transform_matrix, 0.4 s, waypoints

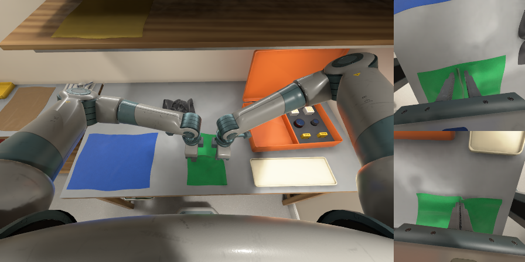R 426 -100 815, 0 3 -100, -100 5 0, 2. L 430 13 818, 0 -3 -100, 100 -5 0, 31. Base. Head 0 58. Camera 124 -1 1536, 53 0 -85, 0 -100 0
right matrix: -0.050 -0.999 -0.002 0.426 -0.998 0.049 0.034 -0.100 -0.033 0.004 -0.999 0.815; gripper: 0.002
left matrix: 0.050 0.999 -0.002 0.430 0.998 -0.050 -0.034 0.013 -0.034 0.000 -0.999 0.818; gripper: 0.031
base: 0.000 0.000 0.000
head: 0.000 1.014

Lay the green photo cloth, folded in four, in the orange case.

right matrix: -0.050 -0.999 -0.002 0.425 -0.998 0.050 0.035 -0.100 -0.035 0.004 -0.999 0.813; gripper: 0.000
left matrix: 0.050 0.999 -0.003 0.432 0.993 -0.050 -0.111 0.021 -0.111 0.003 -0.994 0.825; gripper: 0.040
head: -0.003 1.013
